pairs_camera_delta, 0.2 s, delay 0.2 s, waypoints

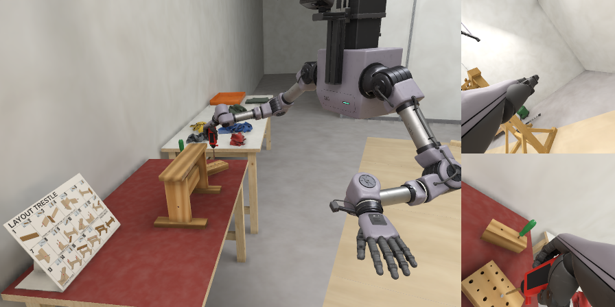R -123 -91 1976, 8 86 50, -78 -26 57, 31, tips -7 19 121, 22 61 123, 5 70 125, -13 77 122, -32 65 110. L 331 275 744, 0 99 -13, 12 13 98, 29, tips 55 -104 74, 30 -143 97, 5 -153 102, -20 -145 97, -44 -122 85. Base. Camera 801, -6 -94 -34

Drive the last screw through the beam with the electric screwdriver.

R: position x=+1 y=+15 z=+5 rotation rx=+0.0 ry=-0.2 rz=-0.2 grip=-16 thumb thumb_x=+18 thumb_y=+47 thumb_z=-17 index index_x=-2 index_y=-19 index_z=-9 middle middle_x=+0 middle_y=-15 middle_z=-5 ring ring_x=+1 ring_y=-8 ring_z=-2 little little_x=+1 little_y=+0 little_z=+0 | L: position x=+0 y=+0 z=-1 grip=+1 thumb thumb_x=+1 thumb_y=+0 thumb_z=+0 index index_x=+0 index_y=+0 index_z=-1 middle middle_x=+0 middle_y=+0 middle_z=+0 ring ring_x=+0 ring_y=+0 ring_z=+0 little little_x=+0 little_y=+1 little_z=+0 | base forward=+0 left=+0 turn_left=+0.0
